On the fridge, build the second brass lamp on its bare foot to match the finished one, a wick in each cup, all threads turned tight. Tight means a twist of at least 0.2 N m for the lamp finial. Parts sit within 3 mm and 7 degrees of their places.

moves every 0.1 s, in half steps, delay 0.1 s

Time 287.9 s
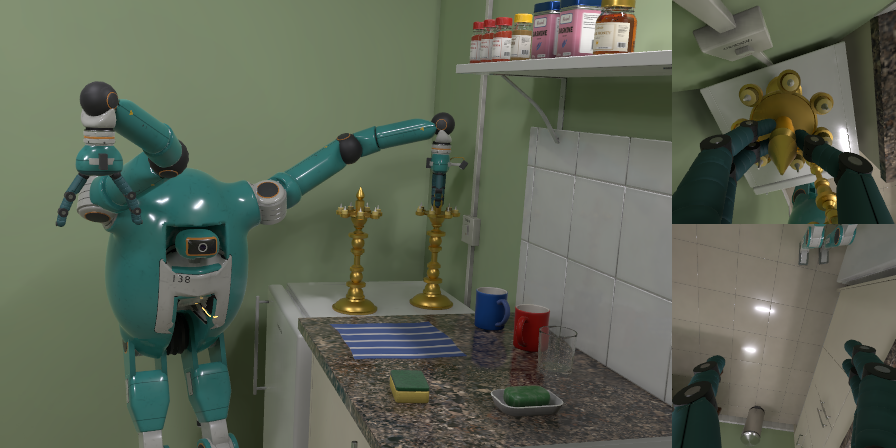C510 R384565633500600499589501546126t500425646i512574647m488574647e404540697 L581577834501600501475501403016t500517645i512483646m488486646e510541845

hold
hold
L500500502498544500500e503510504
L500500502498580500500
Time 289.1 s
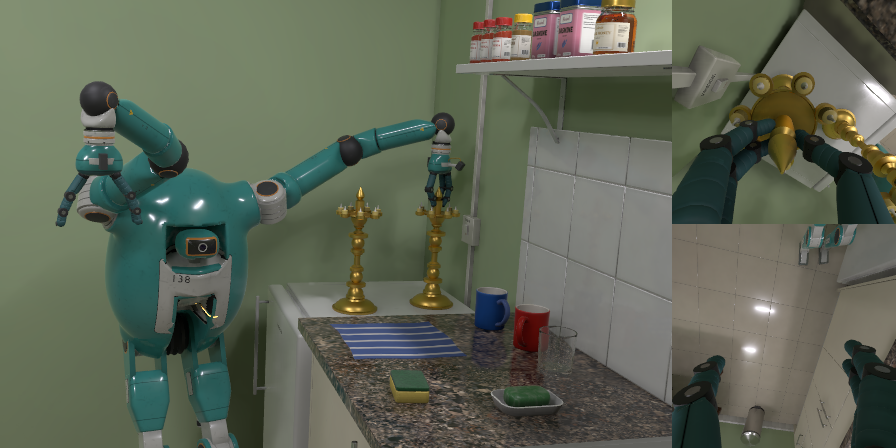C510 R384565633500600499589501546126t500425646i512574647m488574647e404540697 L580577834500600501422501437014t500517645i512482647m488489645e511543846

Li500530486m500514493
L505500493498506500500i500531485m500511495
hold
hold
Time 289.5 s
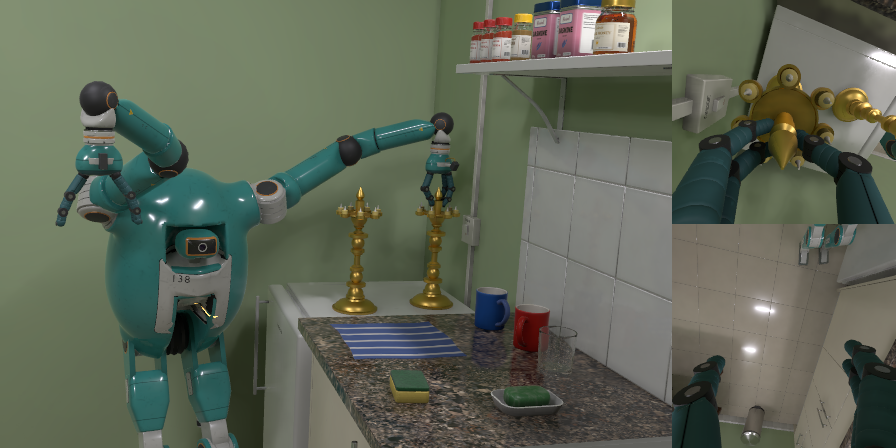C510 R384565633500600499589501546126t500425646i512574647m488574647e404540697 L580577835501600501413501451012t500517644i512482647m488492644e510543846

L505500493500520500500
L505500493500536500500
L505500491498528498500m500509495
hold
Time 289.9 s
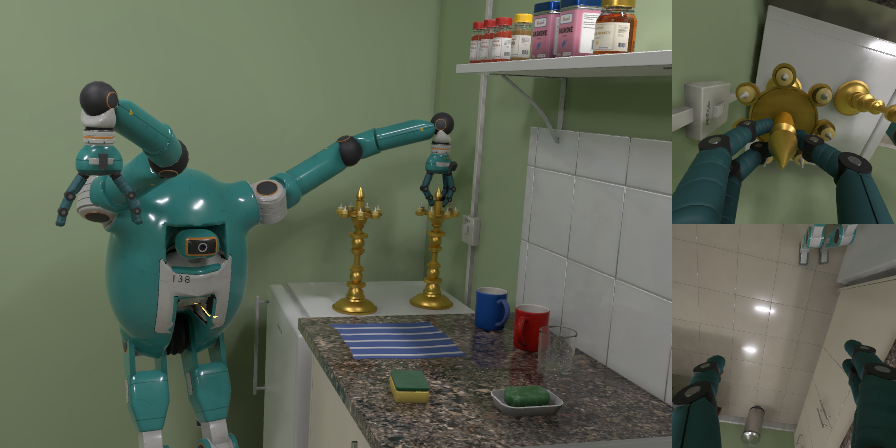C510 R384565633500600499589501546126t500425646i512574647m488574647e404540697 L580577835501600502406501465012t500517644i512481647m488494643e510543846

L505500491498506500500i500533484m500507496
hold
hold
Lt500477488i500526489m500505497
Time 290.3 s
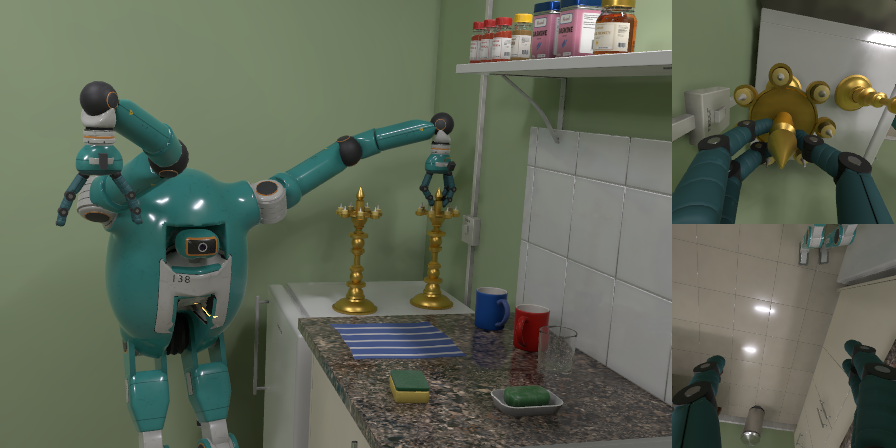C510 R384565633500600499589501546126t500425646i512574647m488574647e404540697 L581577835501600501406501467012t500516644i512481647m488494643e510543846

Lt500492497i500509497m500502499
Lt500501500i500499500m500499500
Lt500502500i500498500m500498500
Lt500503500i500497500m500497500
Lt500504500i500497500m500495500
Lt500509501i500494500m500483502
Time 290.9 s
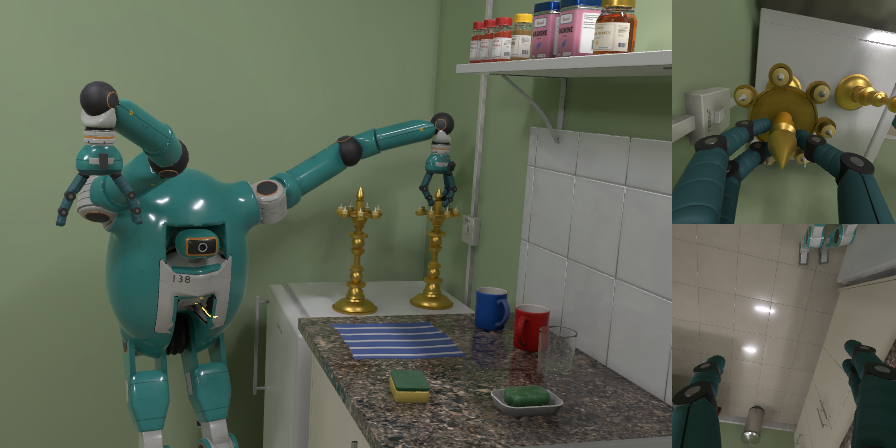C510 R384565633500600499589501546126t500425646i512574647m488574647e404540697 L581578835500600501405501468017t500520645i512478647m488492643e511543846

Lt500507501i500496500m500478503
Lm500479502
Li500500499m500489501
L500496500t500504500i500497499
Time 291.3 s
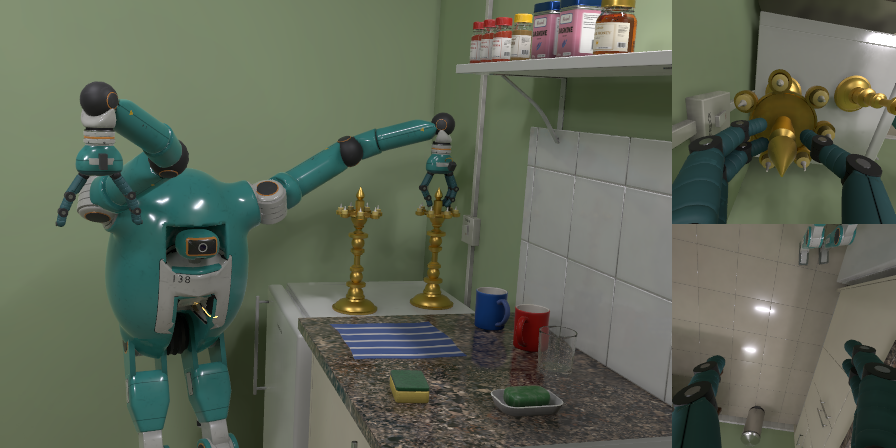C510 R384565633500600499589501546126t500425646i512574647m488574647e404540697 L581578834501600501405501469037t500527645i512473647m488471646e511543846

L500476500t500513500i500488500m500492501
L500458500t500517500i500484500m500488500
L500458500i500486500m500489500e509486478
L500464500e507484479
